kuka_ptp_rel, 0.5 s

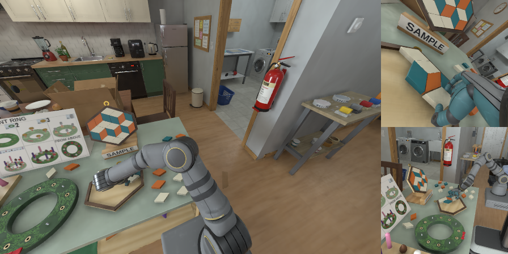R joints -10 44 50 96 -77 73 123, 453 276 830, 3 2 -100, 84 -55 1, 21, tips 13 15 91, 14 61 92, 5 38 54. Torso joints 465. Base. Camera 19 127 1449, 72 -30 -63, -38 -93 0

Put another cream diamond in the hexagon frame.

PTP_REL {A1 0.20, A2 0.22, A3 -0.35, A4 -0.32, A5 -0.16, A6 -0.43, A7 -0.11}
GRIP(6.0)
